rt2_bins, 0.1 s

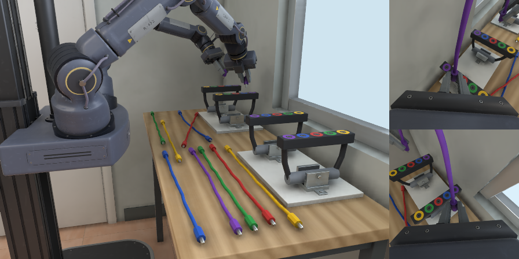R 634 128 212, 44 47 -77, 81 -57 11, 15. L 633 402 211, 44 -47 -76, -81 -58 -11, 15. Base. Camera 185 -989 376, 20 93 -30, 98 -22 -1

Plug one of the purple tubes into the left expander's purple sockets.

0 136 136 128 141 123 122 255 135 127 128 114 124 134 254 128 128 128
